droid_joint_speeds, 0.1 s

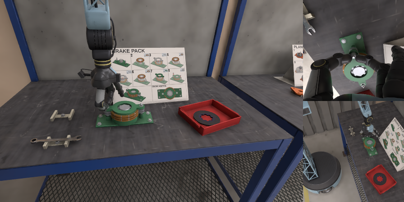R joints 32 67 8 100 -28 15 22, 628 -263 78, 0 1 -100, 92 -39 0, 8, tips 0 -16 158, 30 112 166, 0 15 160, -30 114 166. Torso joints 891. Base. Camera -1 -283 447, 84 -24 -49, -25 -97 4

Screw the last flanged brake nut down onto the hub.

[0.01, 0.01, 0.02, -0.01, -0.07, 0.01, -0.10, 1.00, 0.000, 0.000, 0.000, 0.000, -0.011, 0.011, 0.000, 0.000, 0.000, 0.000, 0.000, 0.000, 0.000, 0.000, 0.000, 0.00]
